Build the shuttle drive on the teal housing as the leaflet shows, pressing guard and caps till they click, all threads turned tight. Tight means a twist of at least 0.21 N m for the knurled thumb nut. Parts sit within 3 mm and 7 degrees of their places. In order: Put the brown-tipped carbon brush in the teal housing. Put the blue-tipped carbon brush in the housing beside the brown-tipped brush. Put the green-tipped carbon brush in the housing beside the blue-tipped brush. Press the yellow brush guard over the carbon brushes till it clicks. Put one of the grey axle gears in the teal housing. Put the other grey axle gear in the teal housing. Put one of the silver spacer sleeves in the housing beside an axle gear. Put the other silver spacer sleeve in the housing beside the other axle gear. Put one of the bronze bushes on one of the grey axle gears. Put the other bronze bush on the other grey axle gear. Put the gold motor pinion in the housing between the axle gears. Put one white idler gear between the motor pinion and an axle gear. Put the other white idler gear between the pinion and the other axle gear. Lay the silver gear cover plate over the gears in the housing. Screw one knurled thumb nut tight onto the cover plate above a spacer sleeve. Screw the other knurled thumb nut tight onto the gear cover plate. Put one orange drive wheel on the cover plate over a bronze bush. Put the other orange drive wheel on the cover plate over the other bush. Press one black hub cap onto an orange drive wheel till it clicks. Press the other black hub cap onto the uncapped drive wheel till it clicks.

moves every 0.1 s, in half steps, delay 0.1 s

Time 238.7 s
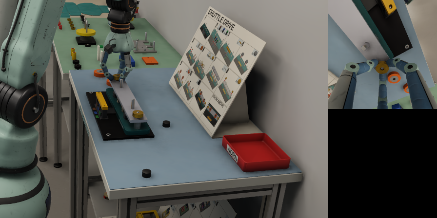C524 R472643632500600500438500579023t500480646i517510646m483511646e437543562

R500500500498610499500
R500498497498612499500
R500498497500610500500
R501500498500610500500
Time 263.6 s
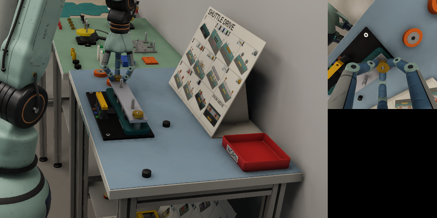C524 R472643632500600500584500554022t500482646i518509646m484511646e437543562

R500498500500520500500t500520489i471485482m525484482
R500498500500520500500i470486481m524483482
R500498500500520500500t500523487i466485477m527480479
R500498500500512500500t500526484i462484473m529477475
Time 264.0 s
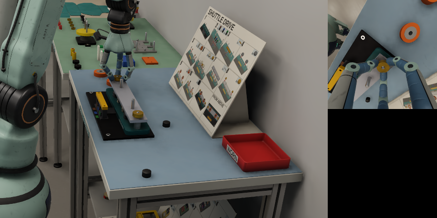C524 R472643632500600500591500540022t500482646i520507646m486512646e437543562

Rt500529481i459484468m531475471
hold
hold
Rt500528482i458485469m530474472
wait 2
Rt501528482i458486468m530473471
R500498503499504502500
R500498503499510502500t501528482i457487468m530472471
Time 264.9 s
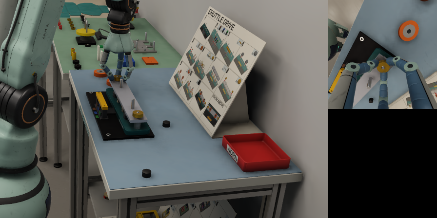C524 R472643632500600501593500538022t500482645i520507646m486512645e437543562

R500498500498516499500
R500498500498520499500
R502498501500522500500t501528482i457489469m529471471
R502498501500522500500
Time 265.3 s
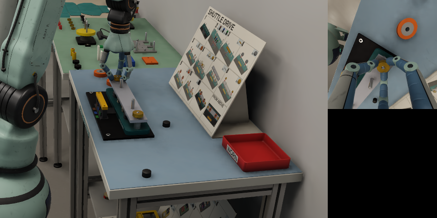C524 R472643632500600500596500529022t500482645i520507646m487513645e437543562

R500498503500522500500t501528482i456491469m527469471
R500498503500522500500
R502498501500524500500t501528482i455492469m526466471
R503498500498522499500t501529482i455494469m526465470
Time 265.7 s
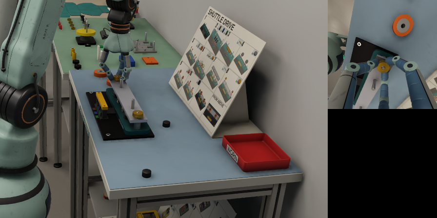C524 R472643633500600500599500513022t500482645i518505646m487515645e437543563

R502498497498522499500t501529482m527464469
R501498496500522500500t501529482i457497471
R501498496500520500500t502529482i457498471m526462469
R501498496500514500500t502528482i457499471
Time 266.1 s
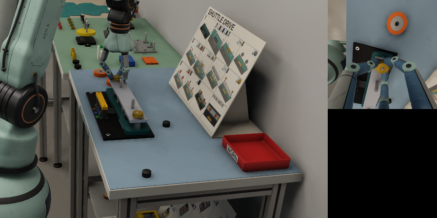C524 R472643633500600500600500500021t500482645i517503645m487516645e437543563

Rt502529482i457500471m525460468
Rt502529482i457501471
Rt502529481i457502471m524459467
Rt502529481m524458467
Rt502529481i456503471
Rt502529482i456503472
Rt502528482
Rt502522487i463497476m526466472
Rt501508497i486500495m508486495
Rt500499500i501500500m499501500
Rt500497500i502503500m497501500
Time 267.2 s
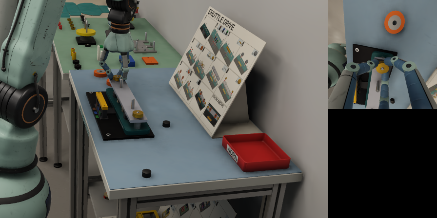C524 R472643633500600500600500495023t500481646i519502646m487517646e437543563

Rt500496500i503504500m495502500
Rt500492500i506508500m491501500
R501500498i506509500m491498500
Ri503510501m494497501
